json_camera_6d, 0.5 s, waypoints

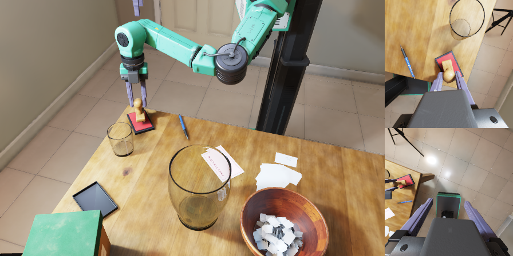R -191 -433 1029, -1 72 69, 0 -69 72, 80. L -180 -84 958, -2 77 63, -100 4 -7, 30. Camera 1455, 1 -72 -69
{"right": {"position": [-0.191, -0.433, 1.029], "rotation": [-1.000, -0.004, -0.011, -0.005, -0.692, 0.722], "gripper": 0.080}, "left": {"position": [-0.180, -0.084, 0.958], "rotation": [0.079, 0.632, -0.771, -0.997, 0.036, -0.072], "gripper": 0.030}}

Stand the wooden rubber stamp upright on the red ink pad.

{"right": {"position": [-0.191, -0.433, 1.028], "rotation": [-1.000, -0.005, -0.011, -0.005, -0.691, 0.723], "gripper": 0.080}, "left": {"position": [-0.182, -0.074, 0.970], "rotation": [0.095, 0.632, -0.769, -0.995, 0.045, -0.085], "gripper": 0.060}}
